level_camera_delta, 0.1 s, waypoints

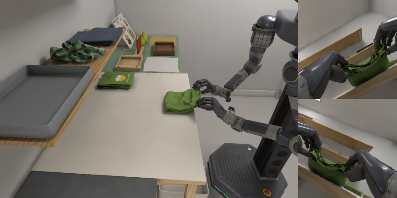R 276 651 1010, -94 18 -29, -17 -98 -5, 4, tips 16 39 123, 20 58 125, 4 58 125, -12 52 122, -28 55 109. L 263 652 871, -93 18 32, 17 98 -7, 4, tips 16 -40 123, 21 -59 124, 4 -60 125, -12 -55 122, -28 -57 109. Base. Camera 1505, -1 57 82, 100 2 0

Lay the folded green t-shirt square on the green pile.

R493482501501500498496t501515494i500489496m501496498r500500500l500500500 L493482500499500497496t501486494i500509497m500503498r500499500l500499500 B500500500
